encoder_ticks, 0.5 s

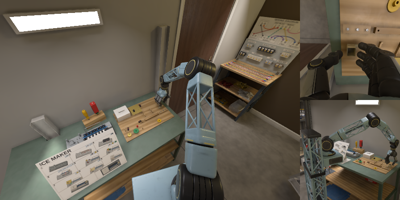R joints 26 59 25 79 -24 48 -104, 832 -144 77, -2 6 -100, -31 95 6, 43, tips 0 -34 176, 30 32 178, 0 32 178, -30 32 178. Torso joints 632. Base. Camera 21 184 928, 70 -17 -69, -24 -97 0
2349,2719,2327,2950,1773,2599,864,43,0,-34,176,30,32,178,0,32,178,-30,32,178,632,0,0,2048

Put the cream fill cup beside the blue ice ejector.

2341,2731,2320,2946,1766,2592,866,43,0,-34,176,30,32,178,0,32,178,-30,32,178,632,0,0,2048
